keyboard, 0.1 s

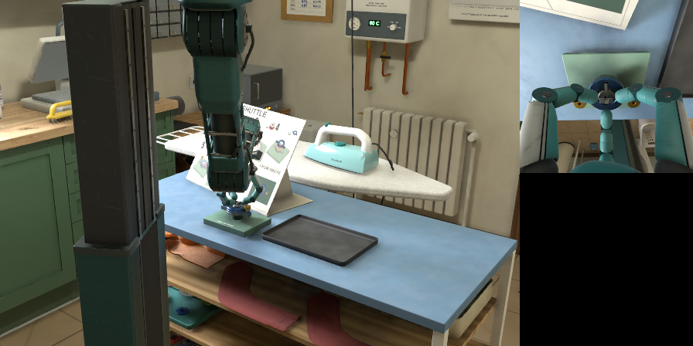R -60 626 1564, 0 100 0, 36 0 -93, 29, tips 0 -22 136, 20 12 137, -20 12 136. Base. Camera 691, 0 32 95, 100 -1 0

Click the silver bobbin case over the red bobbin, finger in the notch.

> r2 x1
